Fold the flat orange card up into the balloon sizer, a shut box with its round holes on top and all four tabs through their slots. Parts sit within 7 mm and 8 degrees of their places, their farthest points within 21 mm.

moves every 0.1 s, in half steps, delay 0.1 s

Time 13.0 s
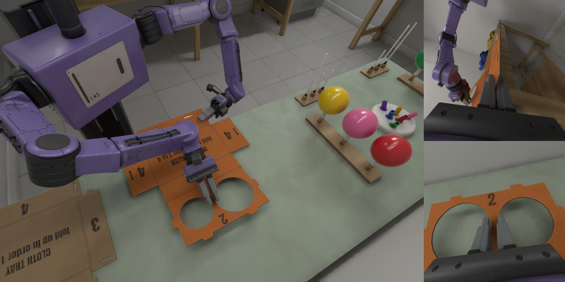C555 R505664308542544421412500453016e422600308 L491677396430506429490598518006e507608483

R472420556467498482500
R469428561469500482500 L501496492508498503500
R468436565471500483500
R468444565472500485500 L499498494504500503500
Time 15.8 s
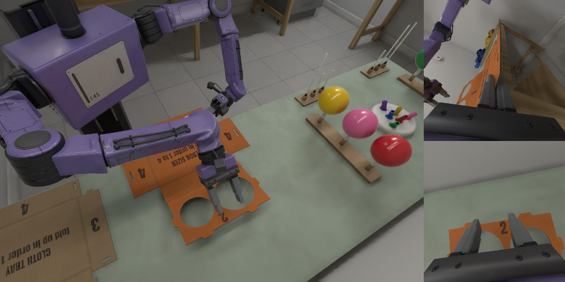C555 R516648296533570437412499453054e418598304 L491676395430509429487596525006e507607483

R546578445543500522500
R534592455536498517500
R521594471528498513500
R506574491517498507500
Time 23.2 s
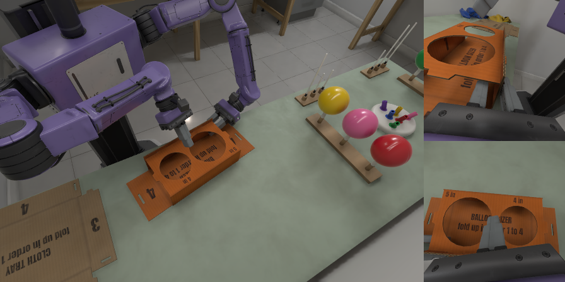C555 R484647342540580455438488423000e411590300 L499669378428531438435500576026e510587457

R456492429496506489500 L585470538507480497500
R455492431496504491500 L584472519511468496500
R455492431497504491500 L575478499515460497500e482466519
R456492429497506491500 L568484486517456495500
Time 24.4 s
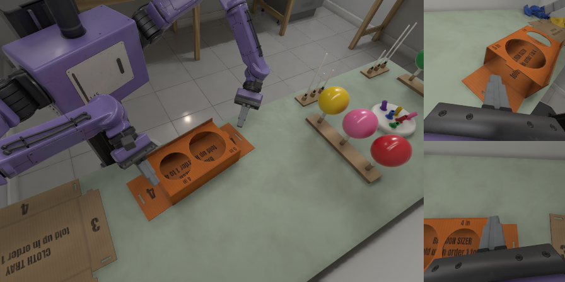C555 R463645309549570448430496428000e371595283 L531661375476551418403495525000e502573463

R473518426498506489500 L549496478515454495500
R476528429498504489500 L547498478515454495500
R479542435497504491500 L546500482515452495500
R481554446497504493500 L544504483513452494500
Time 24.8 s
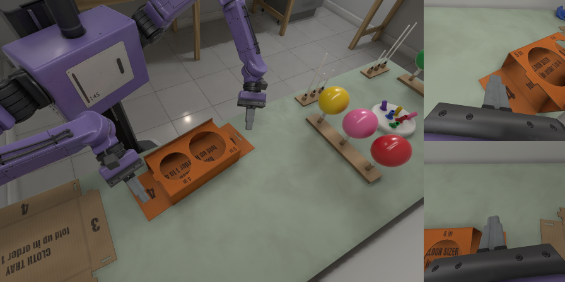C555 R459647299551567446428498430000e361599282 L538661372496558419400496503000e500570461

R484566465 L539512487511452496500
R485572481 L531522487509454497500
R487574496498500498500 L518534489508456499500
R487574504 L511540498506456501500
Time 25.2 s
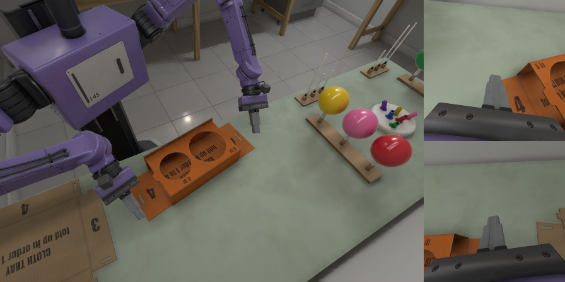C555 R456656291552565444427500431000e355605282 L544662369518563424403499477000e500571463

R486570510e501530496 L513544508504456501500
R486564510 L520540516502452498500
R488552508 L520534514500458498500
R493540503 L511528506498466498500
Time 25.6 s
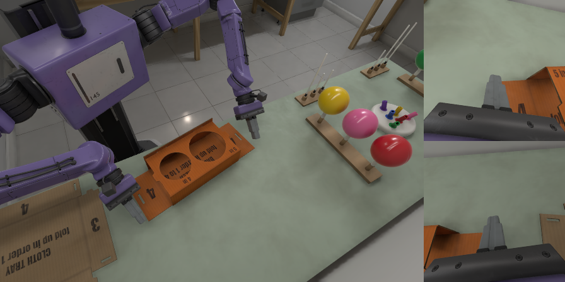C555 R454669293553564444427500431000e356610282 L546670369536565433412500452000e508597478

R498526502 L506518503498480498500
hold
hold
hold
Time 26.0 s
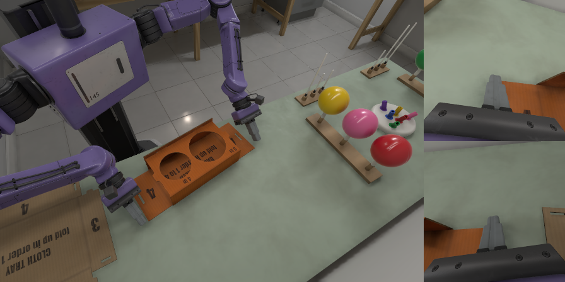C555 R453673293553564444427500431000e357611282 L547673370544564438418500442000e508600478

hold
R488506510502502500500 L496508499500502500500
R480512521502506500500 L494514501500504500500
R480520521 L492522499
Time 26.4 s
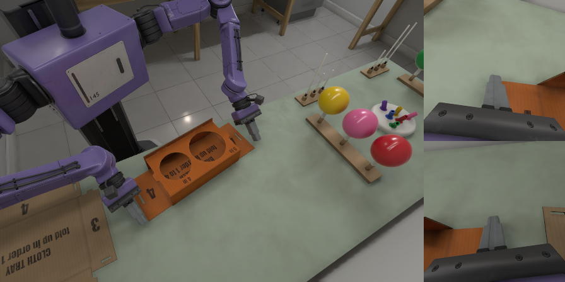C555 R453673293553564444427500431000e357611282 L547673370544564438418500442000e508600478

R489522516 L492522499498504500500
R500518510 L493518495
R509512508 L491510492
R513504508 L489502492
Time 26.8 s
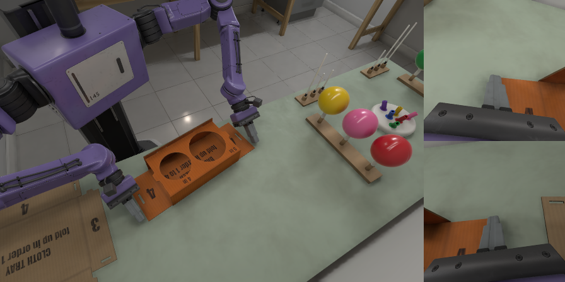C555 R451676296551564443426500433000e358612281 L546676370543564437417500444000e509602478

R513500508 L488500490
R509494506 L491494492
R507486505 L495486495
R509470506 L491472492
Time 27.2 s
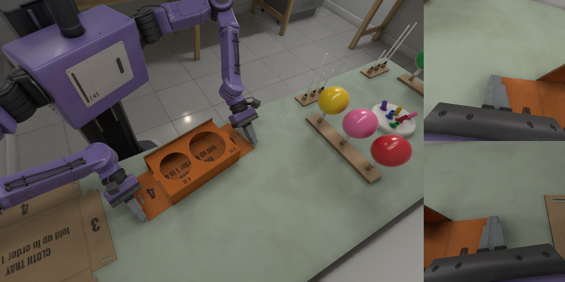C555 R452676297550565443425500434000e361612281 L544676369544564437417500443000e509602477

R511456508 L487458492500502502500
R516444513 L480444486
R523438518 L473438481
R532436526 L466438474
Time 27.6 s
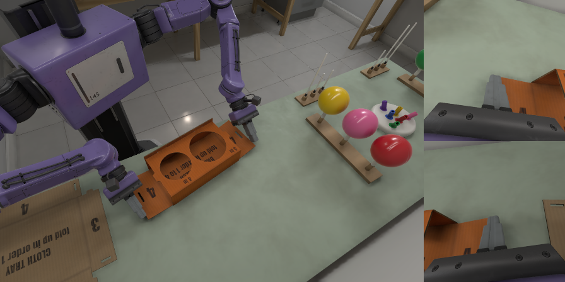C555 R453670298550565442425499434000e362609281 L543670368544564437418501443000e508598478

R539440531 L459442468
R546448537 L452452463
R552458540 L449462458
R555470542 L445472456
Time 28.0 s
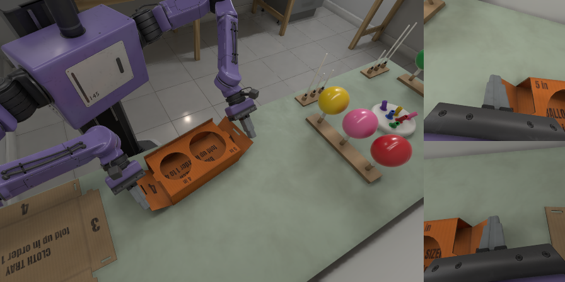C555 R458660302550564442425500434000e370603281 L538660364544564437418501443000e508593476

R557480543 L443482455
R554492540 L449494458
R545502532 L456504464
R534508524 L468510474
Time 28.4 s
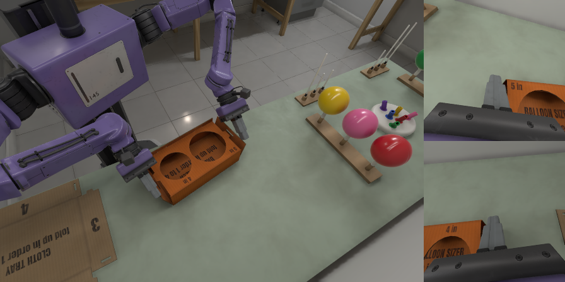C555 R467656308551564442425500434000e382601283 L530655357544563436417500444000e509590470

R526506515 L477510480
hold
R511500508
hold
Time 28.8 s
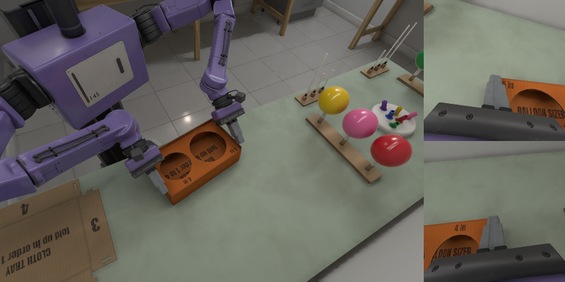C555 R469657310550564442425499434000e385600284 L528657356545564437418501443000e509590467

hold
R500500500 L498502500
R489500492 L509500508
R473492481 L523494520
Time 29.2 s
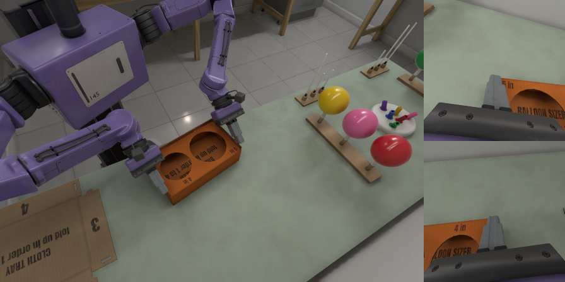C555 R469657310550564442425499434000e384600284 L528657356544564437418501443000e509590468

R461480469500496498500 L538482535498502502500
R467452459497494495500 L543458552496504499500
R483428456493492493540 L539436564492506497540
R500406457490490490540 L532420571489510494540
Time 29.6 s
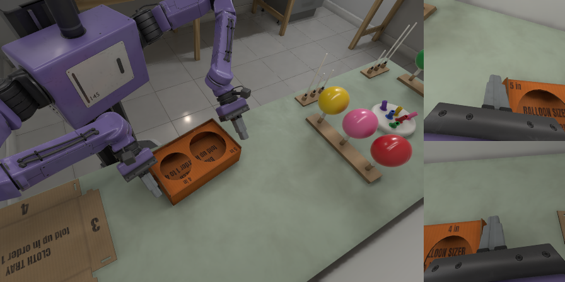C555 R464653305553563443427500432003e372600282 L533653361543563435417500445000e506591478

R507396461490490490540e435490499 L526414572487510492540
R506392465490490488540 L520412569487512492540
R502398468490490490500 L517416564487510492530
R499416473491492492500 L511430551489510494500
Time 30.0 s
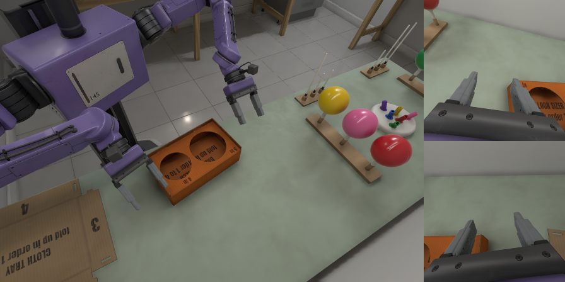C555 R465639300558558443430500428080e365598282 L537642371542558430414500449078e500595491

R497438481493494495500 L507450538
R498464489 L504470521496504497500
hold
hold
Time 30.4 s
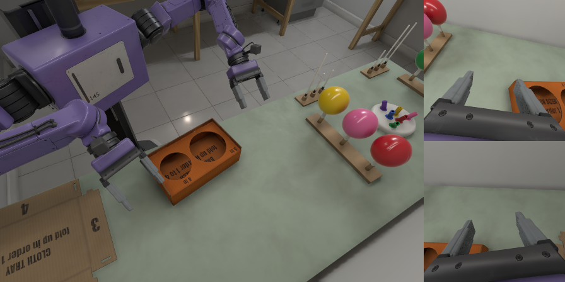C555 R465627296563553443433500426080e359597283 L539632378540553425412500453080e495604501

hold
hold
hold
hold
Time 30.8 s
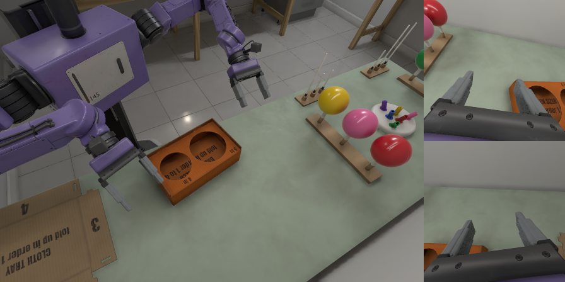C555 R465627296563553443433500426080e359597283 L539631379540553425412500453080e495604501

hold
hold
hold
hold
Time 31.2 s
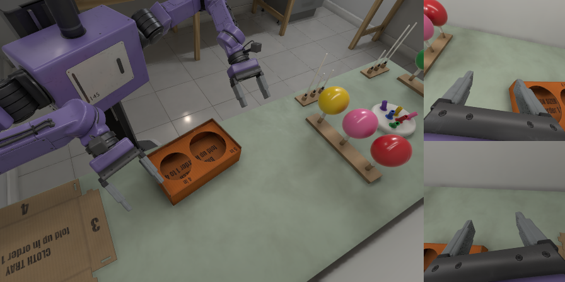C555 R465627296563553443433500426080e359597283 L539631378540553425412500453080e495604501

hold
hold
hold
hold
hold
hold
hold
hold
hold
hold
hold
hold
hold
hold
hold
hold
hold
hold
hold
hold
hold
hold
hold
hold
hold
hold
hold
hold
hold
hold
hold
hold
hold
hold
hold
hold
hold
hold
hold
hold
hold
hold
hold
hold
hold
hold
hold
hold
L500500500
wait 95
done
